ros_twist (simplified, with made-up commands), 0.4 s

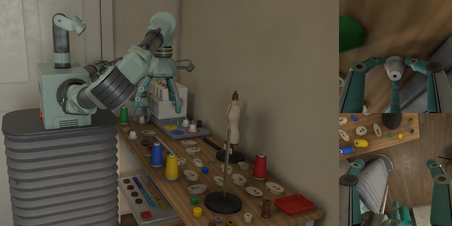R 278 -419 398, 0 0 -100, -71 -71 0, 142, tips 0 -82 147, 71 41 147, -71 41 147. L 536 532 18, -1 0 -100, 51 86 0, 50, tips 0 33 147, 29 -17 146, -29 -17 147. Base. Camera -130 -1416 696, 38 88 -29, 92 -39 3

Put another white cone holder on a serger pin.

right_twist: {linear: {x: 0.000, y: 0.000, z: 0.000}, angular: {x: 0.00, y: 0.00, z: 0.00}}
right_gripper: {position: 0.142}
right_thumb: {thumb_x: 0.000, thumb_y: 0.000, thumb_z: 0.000}
right_index: {index_x: 0.000, index_y: 0.000, index_z: 0.000}
right_middle: {middle_x: 0.000, middle_y: 0.000, middle_z: 0.000}
left_twist: {linear: {x: 0.000, y: 0.000, z: 0.000}, angular: {x: 0.00, y: 0.00, z: 0.00}}
left_gripper: {position: 0.035}
left_thumb: {thumb_x: 0.000, thumb_y: -0.017, thumb_z: 0.000}
left_index: {index_x: -0.013, index_y: 0.007, index_z: 0.000}
left_middle: {middle_x: 0.016, middle_y: 0.010, middle_z: 0.000}
cmd_vel: {linear: {x: 0.000, y: 0.000}, angular: {z: 0.000}}
